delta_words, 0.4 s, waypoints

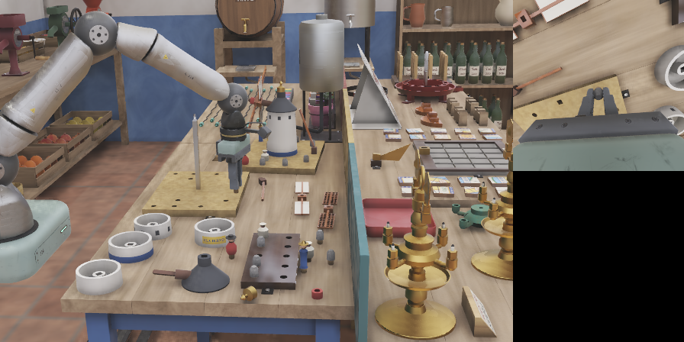R -69 570 1674, 0 100 0, -34 0 -94, 16. Base. Camera 647, -1 31 95, 100 3 0

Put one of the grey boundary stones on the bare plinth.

R left 29 down 24 away 27 cw 1 close 16 B500500500
